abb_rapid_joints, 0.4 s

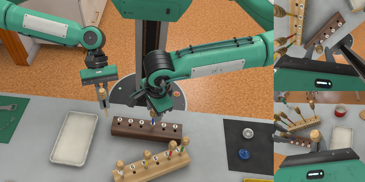R joints 92 44 -104 130 -141 67 -99, 558 -102 163, 66 23 -71, 33 -94 0, 7. L joints 94 26 -97 101 93 -84 18, 555 56 146, -1 0 -100, -83 -55 1, 40. Torso joints 673. Camera 960 53 786, -60 -8 -80, -12 99 0
T_ROB_R: MoveAbsJ [92.4,43.7,-103.6,129.8,-141.4,66.7,-99.0], vmax, fine, tool0;
T_ROB_R: g_MoveTo 6.9;
T_ROB_L: MoveAbsJ [93.6,25.9,-97.0,101.1,92.7,-84.1,18.4], vmax, fine, tool0;
T_ROB_L: g_MoveTo 39.6;
Set_torso [673.3];

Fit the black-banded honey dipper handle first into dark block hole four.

T_ROB_R: MoveAbsJ [91.3,37.2,-102.8,127.5,-141.9,69.8,-95.9], vmax, fine, tool0;
T_ROB_R: g_MoveTo 0.0;
T_ROB_L: MoveAbsJ [97.6,26.9,-94.4,101.4,97.1,-87.7,17.6], vmax, fine, tool0;
